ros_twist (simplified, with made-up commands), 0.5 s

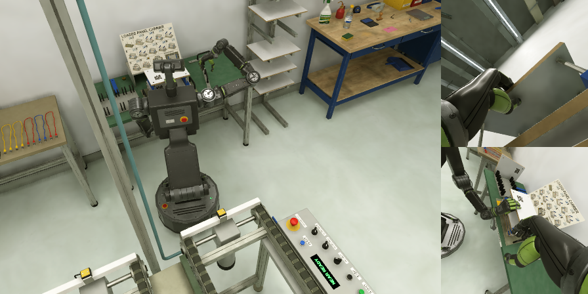R 349 -269 1167, 1 1 -100, 43 90 1, 51, tips 15 14 124, 21 79 125, 4 79 125, -13 80 122, -27 81 109. L 501 -9 1029, 92 26 30, 25 20 -95, 6, tips 14 -34 124, 21 -56 126, 4 -54 126, -13 -54 122, -28 -56 108. Base. Camera -1566 7 2442, 67 -13 -73, -20 -98 -1

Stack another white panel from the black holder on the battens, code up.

right_twist: {linear: {x: 0.000, y: 0.000, z: 0.000}, angular: {x: 0.00, y: 0.00, z: 0.00}}
right_gripper: {position: 0.050}
right_thumb: {thumb_x: 0.000, thumb_y: 0.000, thumb_z: 0.000}
right_index: {index_x: 0.000, index_y: 0.000, index_z: 0.000}
right_middle: {middle_x: 0.000, middle_y: 0.000, middle_z: 0.000}
right_ring: {ring_x: 0.000, ring_y: 0.000, ring_z: 0.000}
right_little: {little_x: 0.000, little_y: 0.000, little_z: 0.000}
left_twist: {linear: {x: 0.000, y: 0.001, z: -0.010}, angular: {x: 0.00, y: 0.02, z: 0.00}}
left_gripper: {position: 0.000}
left_thumb: {thumb_x: 0.000, thumb_y: 0.000, thumb_z: 0.000}
left_index: {index_x: 0.000, index_y: 0.000, index_z: 0.000}
left_middle: {middle_x: 0.000, middle_y: 0.000, middle_z: 0.000}
left_ring: {ring_x: 0.000, ring_y: 0.000, ring_z: 0.000}
left_little: {little_x: 0.000, little_y: 0.000, little_z: 0.000}
cmd_vel: {linear: {x: 0.000, y: 0.000}, angular: {z: 0.000}}
